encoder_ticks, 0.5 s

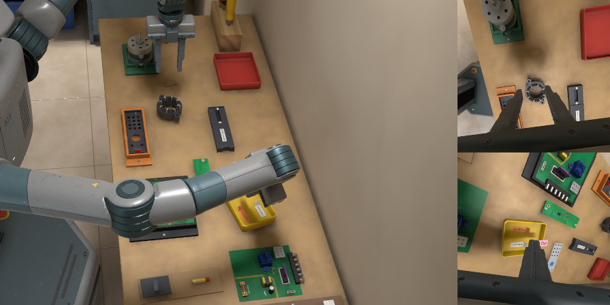R joints 102 15 -101 51 -51 86 3, 737 -46 875, -18 39 -90, -49 76 43, 0. L joints 136 60 -119 123 -65 89 -16, 459 330 928, 0 0 -100, 96 29 0, 50. Torso joints 503. Camera 670 -1150 2207, 0 68 -73, 99 11 10
3206,2215,899,2627,1465,3028,2081,0,3599,2729,696,3447,1307,3059,1865,50,503

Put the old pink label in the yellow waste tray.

3172,2194,899,2583,1451,3013,2045,0,3599,2730,696,3447,1308,3059,1865,50,503
